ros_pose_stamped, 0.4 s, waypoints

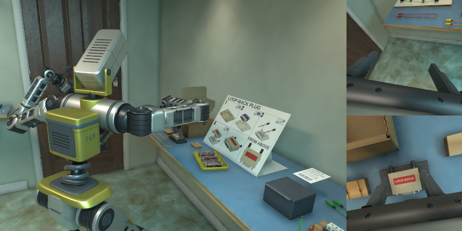R 531 -142 34, 27 -19 -94, -58 -81 0, 63. L 323 414 244, 80 -10 -59, -39 -83 -39, 110. Camera -662 -728 536, 85 44 -28, 47 -88 3
right_pose: {position: {x: 0.5315, y: -0.1420, z: 0.0337}, orientation: {x: 0.939, y: -0.301, z: 0.162, w: 0.050}}
right_gripper: {position: 0.0630}
left_pose: {position: {x: 0.3234, y: 0.4138, z: 0.2443}, orientation: {x: -0.848, y: 0.277, z: -0.444, w: 0.085}}
left_gripper: {position: 0.1100}

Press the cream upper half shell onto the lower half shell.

right_pose: {position: {x: 0.5330, y: -0.1426, z: 0.0243}, orientation: {x: 0.938, y: -0.301, z: 0.162, w: 0.050}}
right_gripper: {position: 0.0529}
left_pose: {position: {x: 0.3233, y: 0.4139, z: 0.2443}, orientation: {x: -0.848, y: 0.277, z: -0.444, w: 0.085}}
